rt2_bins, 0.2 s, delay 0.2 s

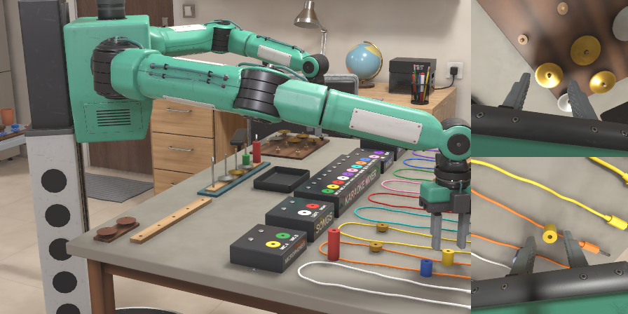R 700 -632 46, 0 0 -100, 100 1 0, 41. L 647 281 59, 0 0 -100, -19 98 0, 56. Base. Camera 156 -1776 569, 11 96 -27, 99 -12 -2

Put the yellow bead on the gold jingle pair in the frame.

0 128 128 125 128 128 128 161 128 128 128 128 128 128 126 128 128 128
